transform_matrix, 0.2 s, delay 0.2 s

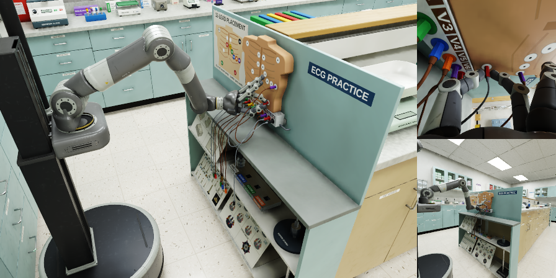R 832 -109 928, 87 -49 3, -9 -10 99, 8, tips 0 -15 175, 30 117 164, 0 16 179, -30 126 156. Base. Camera 135 -1157 1580, 32 77 -56, 92 -39 -2
matrix: 0.487 -0.089 0.869 0.832 0.864 -0.098 -0.495 -0.109 0.129 0.991 0.029 0.928; gripper: 0.008; thumb: 0.000 -0.015 0.175; index: 0.030 0.117 0.164; middle: 0.000 0.016 0.179; ring: -0.030 0.126 0.156
base: 0.000 0.000 0.000

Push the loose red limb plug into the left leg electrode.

matrix: 0.480 -0.080 0.874 0.794 0.871 -0.081 -0.485 -0.087 0.109 0.994 0.030 0.929; gripper: 0.023; thumb: 0.000 -0.024 0.175; index: 0.030 0.122 0.159; middle: 0.000 0.023 0.178; ring: -0.030 0.125 0.157
